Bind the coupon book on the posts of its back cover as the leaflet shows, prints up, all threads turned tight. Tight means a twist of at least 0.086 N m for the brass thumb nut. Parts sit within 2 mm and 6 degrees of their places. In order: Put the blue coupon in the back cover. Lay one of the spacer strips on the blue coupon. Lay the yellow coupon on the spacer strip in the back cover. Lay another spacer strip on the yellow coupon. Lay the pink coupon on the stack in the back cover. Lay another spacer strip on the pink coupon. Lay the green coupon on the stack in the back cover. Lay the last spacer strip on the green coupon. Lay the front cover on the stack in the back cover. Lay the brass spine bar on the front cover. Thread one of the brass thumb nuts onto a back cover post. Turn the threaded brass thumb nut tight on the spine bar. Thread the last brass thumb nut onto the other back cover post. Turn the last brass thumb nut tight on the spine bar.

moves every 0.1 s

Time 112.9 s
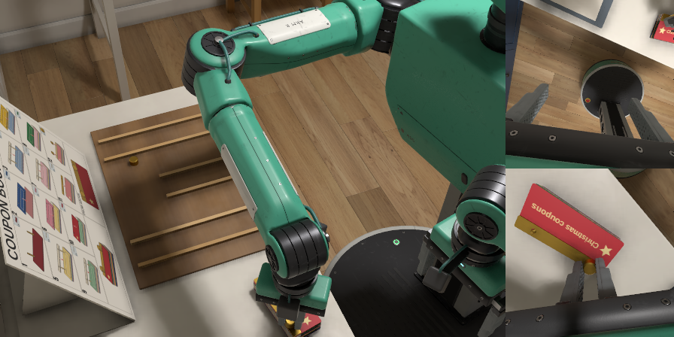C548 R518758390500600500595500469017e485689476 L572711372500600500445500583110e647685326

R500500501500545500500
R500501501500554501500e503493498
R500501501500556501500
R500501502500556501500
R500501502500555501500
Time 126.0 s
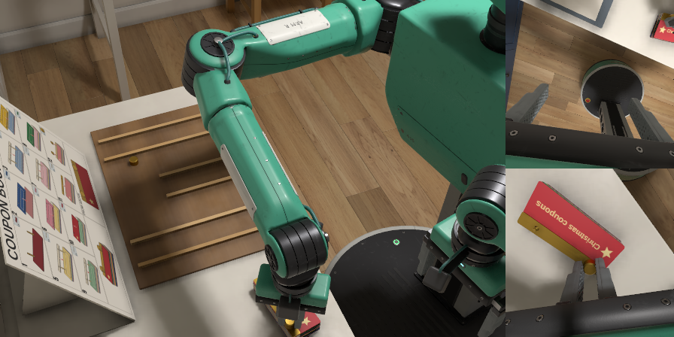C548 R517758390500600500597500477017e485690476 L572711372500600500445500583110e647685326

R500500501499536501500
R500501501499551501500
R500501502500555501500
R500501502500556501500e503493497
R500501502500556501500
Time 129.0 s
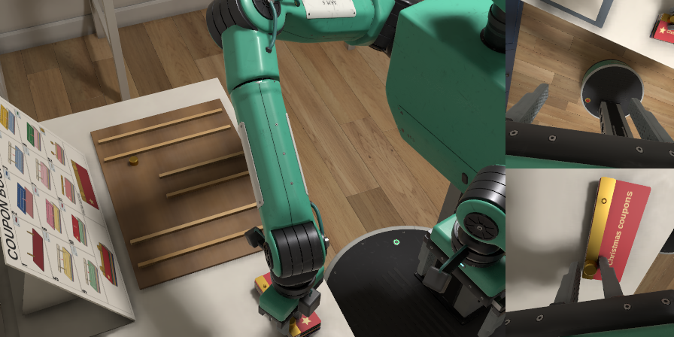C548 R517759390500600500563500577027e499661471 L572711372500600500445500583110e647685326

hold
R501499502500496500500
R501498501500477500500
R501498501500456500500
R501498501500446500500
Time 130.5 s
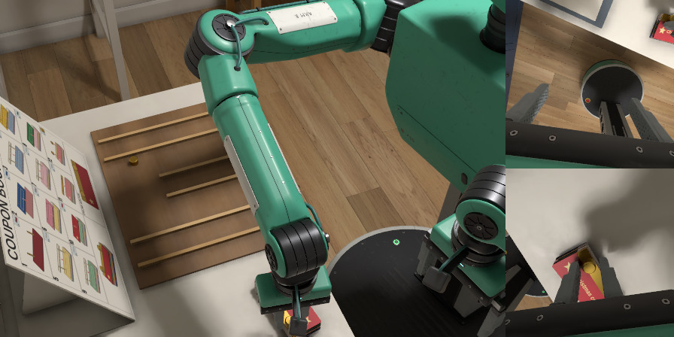C548 R517758390500600500403500475027e488679475 L572711372500600500445500583110e647685326

R501499501500490500500
hold
R500499502500500500500
hold
R500499501500500500473
hold
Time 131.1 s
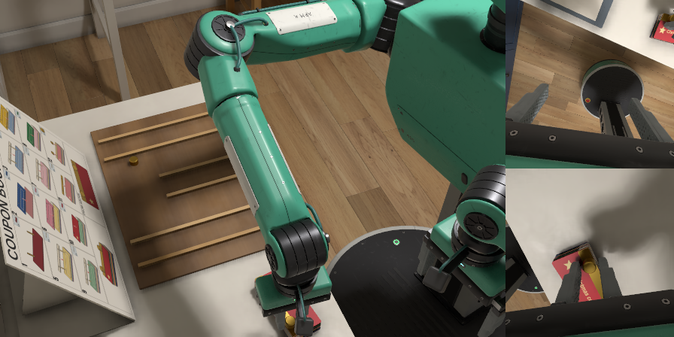C548 R517758390500600500404500471017e488680475 L572711372500600500445500583110e647685326

hold
hold
R501499502500504500500
R501500502499524500500e503494498
R501501501499545500500
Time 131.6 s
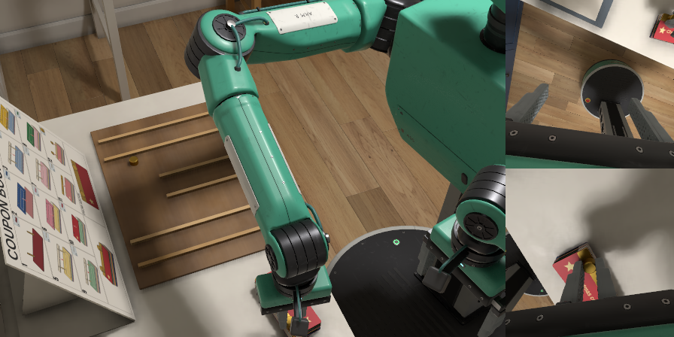C548 R517758390500600500401500487016e488678475 L572711372500600500445500583110e647685326

R500501501500554501500
R500502501500555501500
R500502501500555501500
R500502502500556501500e508487496
R500502502500556501500
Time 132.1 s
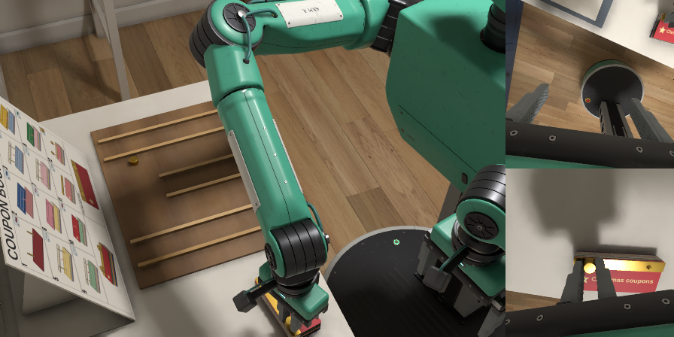C548 R518758390500600500440500580016e492672474 L572711372500600500445500583110e647685326

R500502502500555501500
R500502502500555501500
R500502502500556501500
R500502502500556501500e514485493
R500502502500552500500
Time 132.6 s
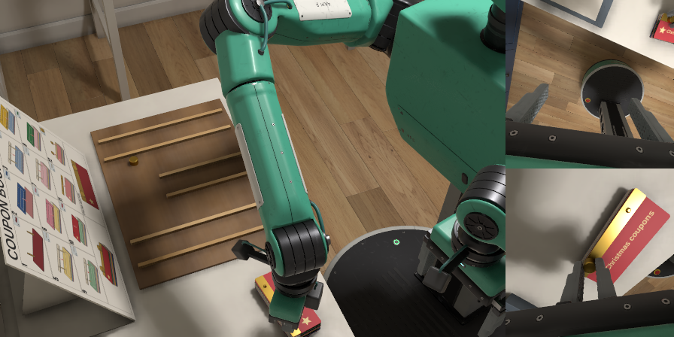C548 R518758390500600500541500591016e497663472 L572711372500600500445500583110e647685326

R500502502500532500500
hold
hold
hold
R500502502500500500511
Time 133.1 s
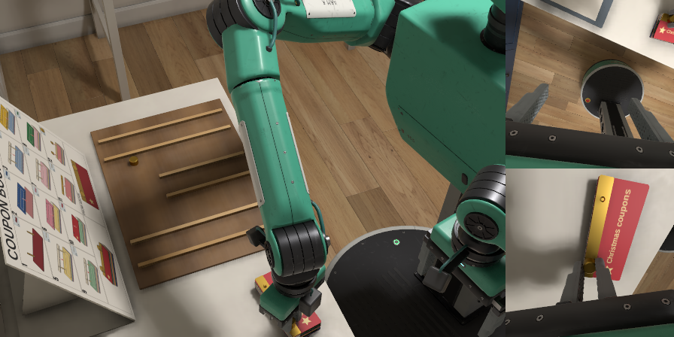C548 R518758390500600500565500576016e499661471 L572711372500600500445500583110e646685326

hold
hold
hold
R501498501500488501500
R501497501500467500500
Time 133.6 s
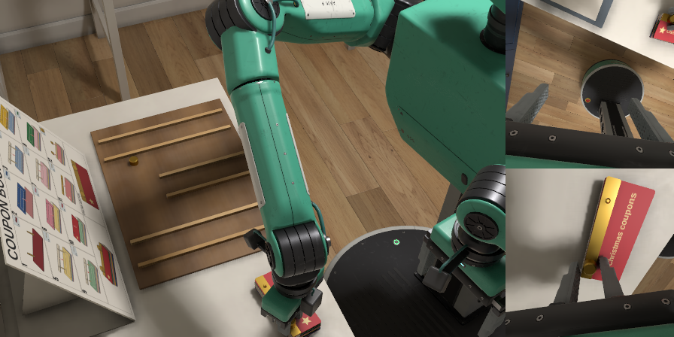C548 R518759390500600500553500585027e499662471 L572711372500600500445500583110e647685326

R500498502500453499500
R499498502500449500500
R500498501500449500500
R500499501500449500500
R500499501500449500500
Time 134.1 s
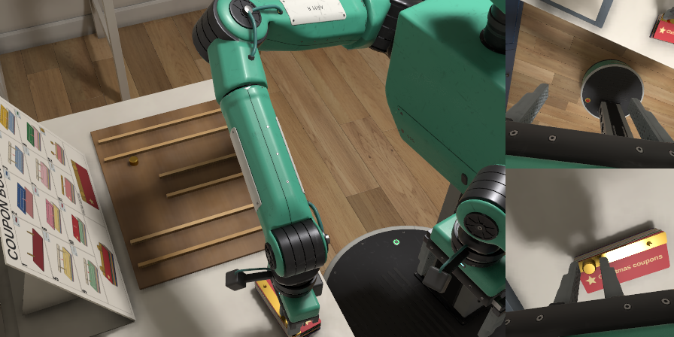C548 R517758390500600500459500591027e493670474 L572711372500600500445500583110e647685326

R501499502500448499500e494513500
R500499501500448499500
R500499501500449500500
R501499501500449500500
R500500502500449499500
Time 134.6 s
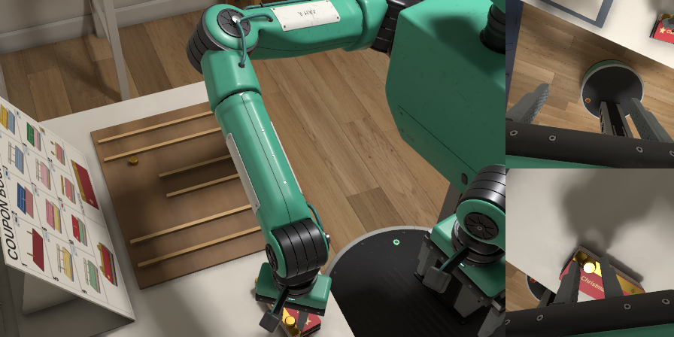C548 R517758390500600500401500516027e489676475 L572711372500600500445500583110e647685326

R500500501500449499500
R500499501500449500500
R501499501500460500500e498507500
R501499502500481500500
hold
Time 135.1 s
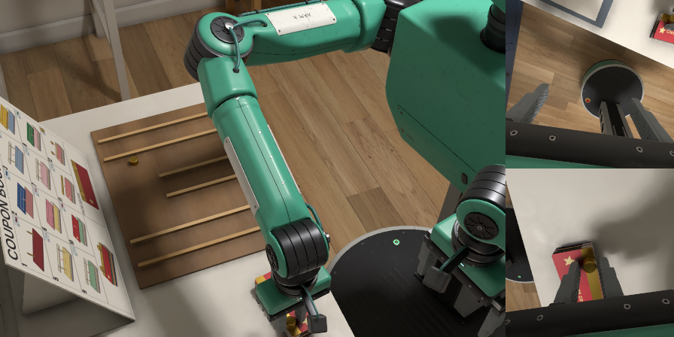C548 R517758390499600500413500452027e488681475 L572711372500600500445500583110e647685326

hold
R500499501500501500473
hold
hold
hold
R500499501500503500500
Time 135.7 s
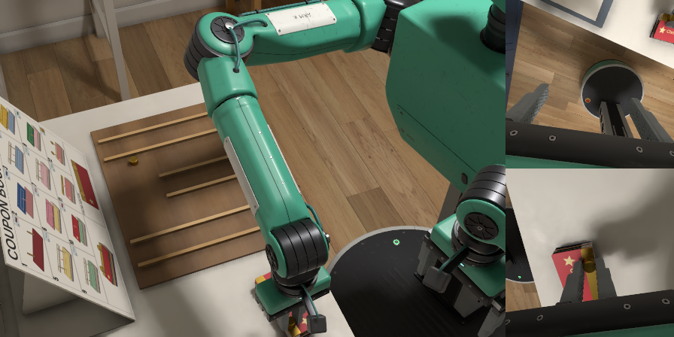C548 R517758390499600500412500452017e488680475 L572711372500600500445500583110e647685326

R500500501499520500500
R500501502499538500500
R500502502500545500500e504492498
R500502502500546500500
R500503501500547501500
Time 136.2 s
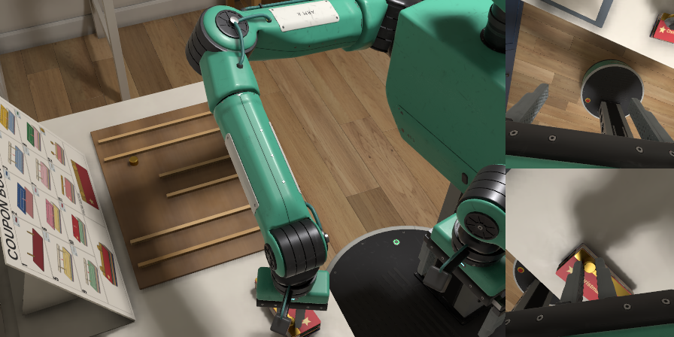C548 R517758390500600500401500516017e489677475 L573711372500600500445500583110e647685326

R500503501500547501500
R500503502500547501500
R500503502500544501500
R500503502500527501500
hold
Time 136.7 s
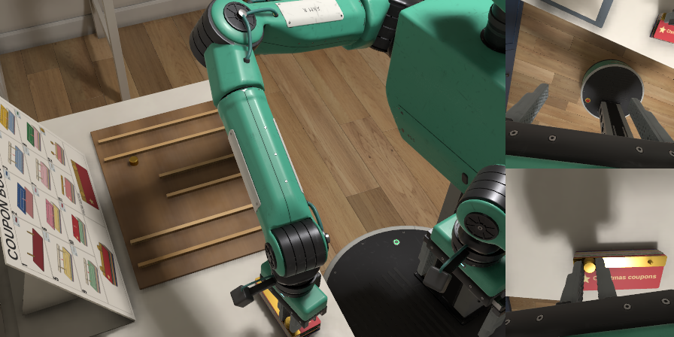C548 R518758390500600500441500580017e491672474 L572711372500600500445500583110e647685326

hold
R500503502501500500500
hold
R500503502500502500504
R499503502500510500500
R499504502500518500500
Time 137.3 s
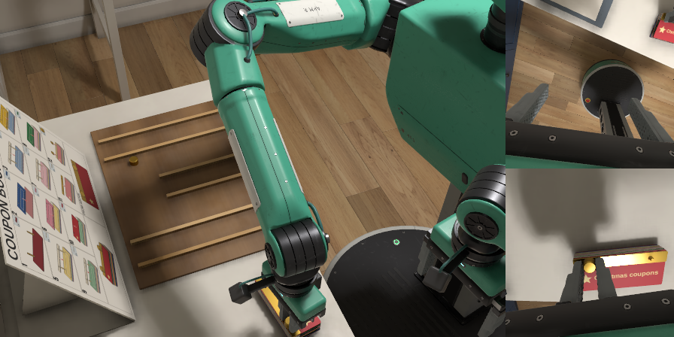C548 R518758390500600500447500585017e491672474 L572711372500600500445500583110e647685326

R499504502500521501500e505495496
R499504502501521501500
R500504502501521500500
R500503502500521500500
R500503502500521501500
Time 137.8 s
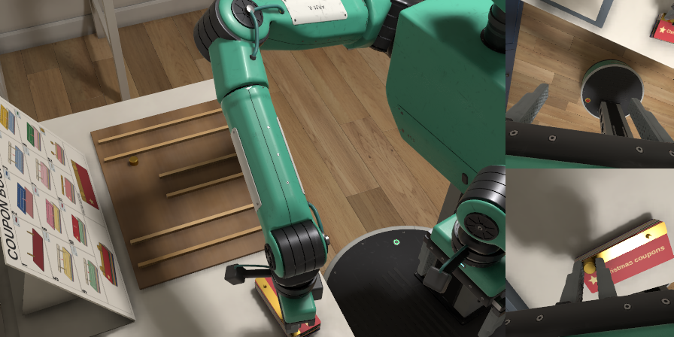C548 R517759390500600500485500599017e493669473 L572711372500600500445500583110e647685326

R500503502500521501500
R500503502500521500500
R500502503500520500500
R500502503500512500500
hold
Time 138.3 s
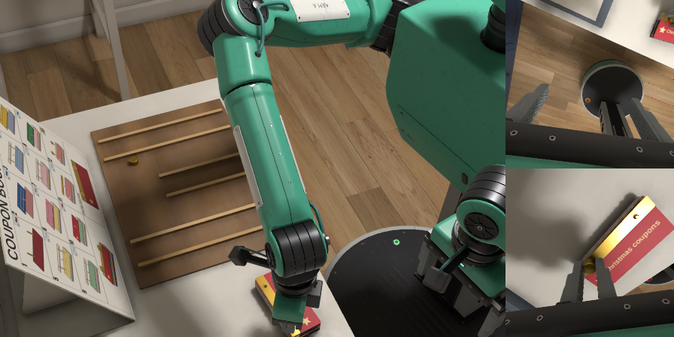C548 R517759390500600499520501598017e495666473 L572711372500600500445500583110e647685326

R500502502
R500502502501500500500
hold
hold
R500503502
R500504502500501500500
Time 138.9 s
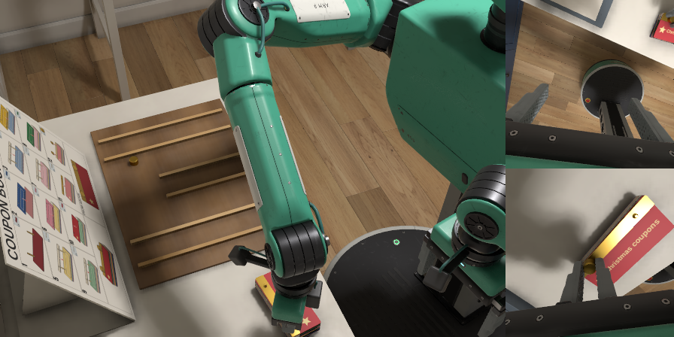C548 R517759390500600500521500598017e495666472 L572711372500600500445500583110e647685326

R500504502500509500500
R500504502500518500500
R500503502500522500500
R500503502500521500500
R500503502501513500500
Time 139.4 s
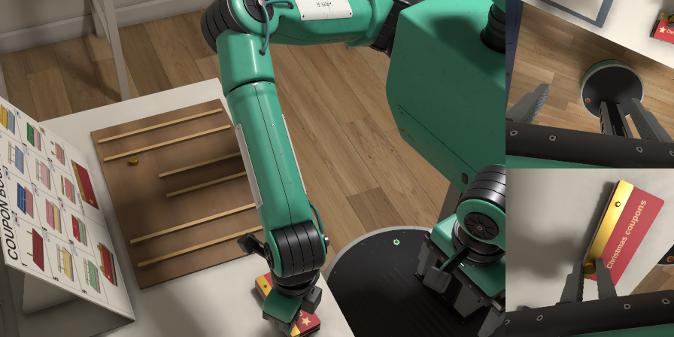C548 R517759390500600500551500586017e497664472 L572711372500600500445500583110e647685326

hold
R501503502500501501500
hold
hold
R501501502500500499490
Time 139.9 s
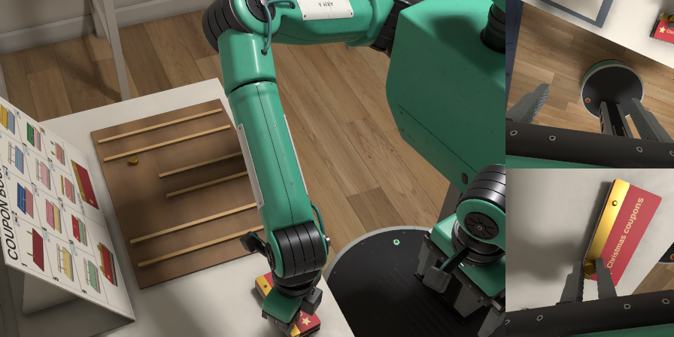C548 R517759390499600500553501585017e497663472 L572711372500600500445500583110e647685326

R501500502500500499513
R501499502
hold
hold
R500498501
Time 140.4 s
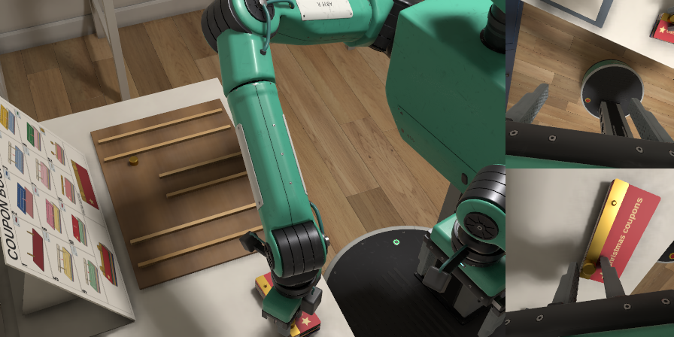C548 R517759390500600500553500585030e497663472 L572711372500600500445500583110e647685326

R500492501
R499485503500498500504
R495483509500488500500
R489486516500478500500
R480489526500474500500
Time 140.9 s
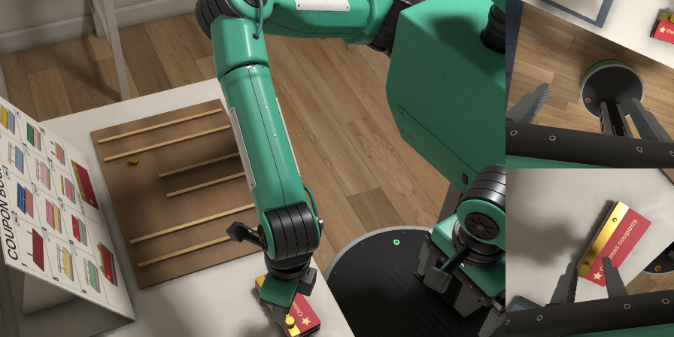C548 R514752394500600500532500595034e494661477 L572711372500600500445500583110e647685326

R473491535500473500500
R469493540500473500500
R468495542500474500500e479502542
R468496542500474500500e481504543
R468497542501473500500e482507544
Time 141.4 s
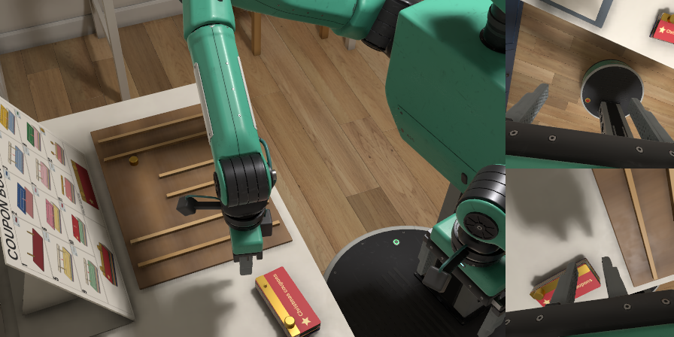C548 R496749416500600499481500598034e483661501 L572711372500600500445500583110e647685326

R467499543501473500500e484510544
R467500543500473499500e487510545
R467500542500473499500
R467500542500474500500
R467501542500474500500
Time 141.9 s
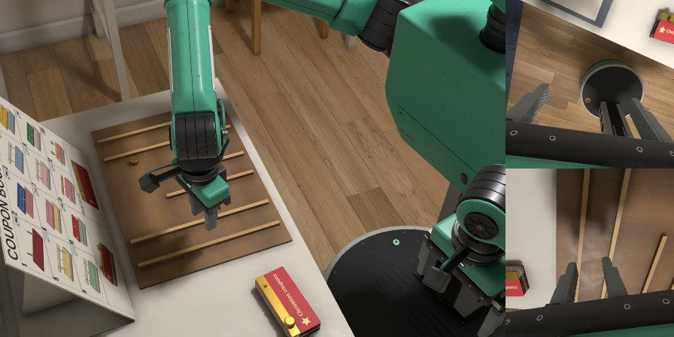C548 R477750440500600499435501576034e476667527 L572711372500600500445500583110e647685326

R468501542501473500500
R468502542501473500500e499511539
R467502542500473500500e501511538
R467502542500473500500e502513537
R468504542500473500500e503515534
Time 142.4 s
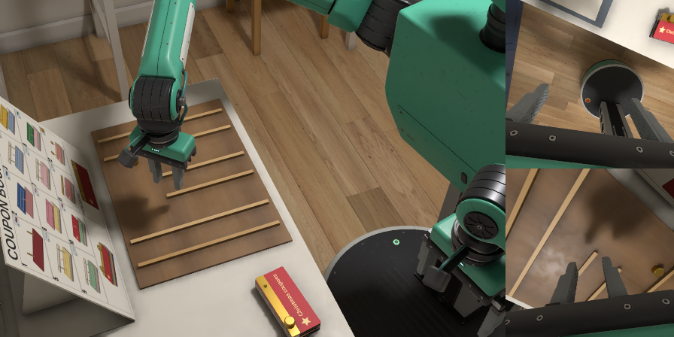C548 R459751463500600500406500533034e476674550 L572711373500600500445500583110e647685326

R468505541500473500500e504515531
R468505540500473500500e505513528
R470506538500473500500
R474507534500473500500
R481508525500474500500
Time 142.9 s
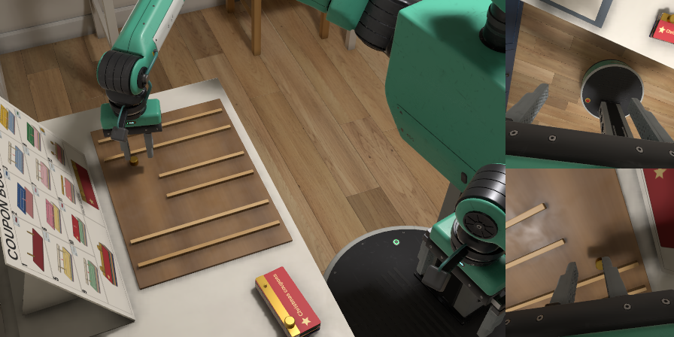C548 R442755483500600500402500482034e479682567 L572711373500600500445500583110e647685326

R488508516500475500500
R494505508500484501500
hold
hold
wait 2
R502499500
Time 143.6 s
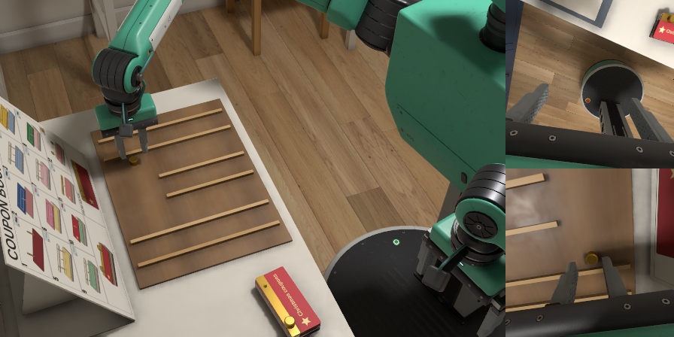C548 R440757486500600500407500464034e479684569 L572711373500600500445500583110e647685326

R502499499
hold
hold
hold
R499506501
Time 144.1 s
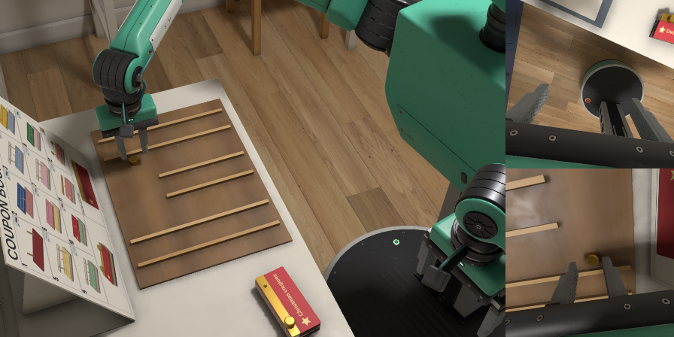C548 R440757486500600500407500464034e479684569 L572711373500600500445500583110e647685326

R497513501
R498513501e497502494
R500509500
R501505500500500500500
R501503501500500500474
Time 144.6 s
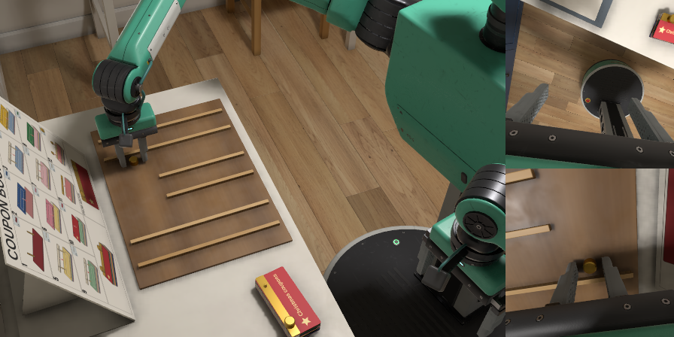C548 R439763486500600500407500464033e478685568 L572711373500600500445500583110e647685326

hold
hold
hold
R501498500
R501493500
R502488499500498500500
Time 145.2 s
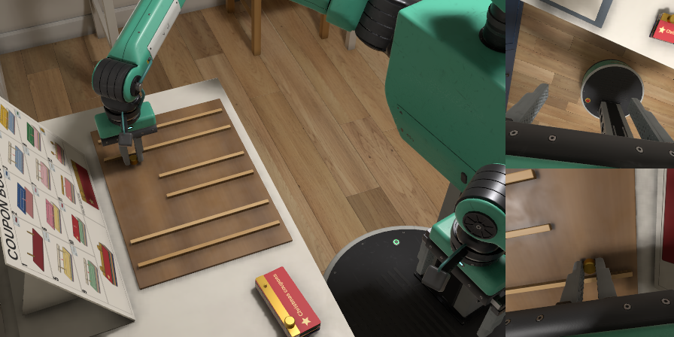C548 R439762486500600500407500464017e479685568 L572711373500600500445500583110e647685326

R506485494500487500500
R512484488500475500500
R520486478500470500500
R527488470500469500500e494491479
R531490465500469500500e493490474
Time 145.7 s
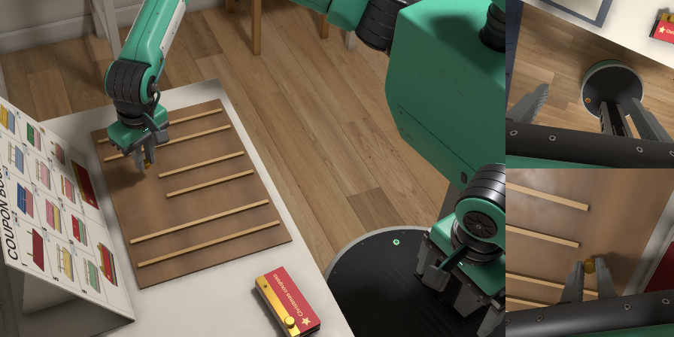C548 R449755475499600500435500424017e477682563 L572711373500600500445500583110e647685326

R533491463500469499500e493491472
R533492463500469499500
R532493463500469500500
R533495463500470500500
R534496463500470499500
